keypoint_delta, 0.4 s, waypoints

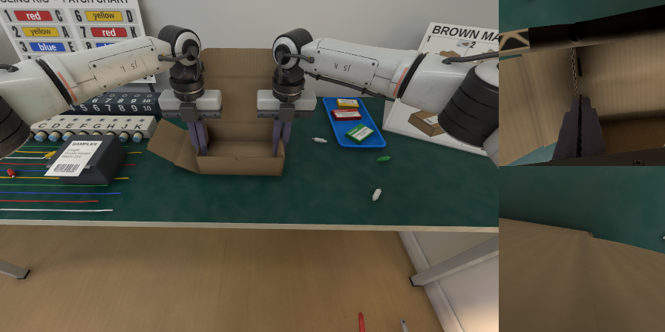R 83 416 433, 0 100 -1, 100 0 -2, 8. L -128 407 411, 0 100 -7, 100 0 -1, 2. Base. Head -3 49. Camera 1241, 0 75 66, 100 0 0

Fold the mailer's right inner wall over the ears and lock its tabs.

R500504500508500499492500500 L502512514494499487503499488 B500500500
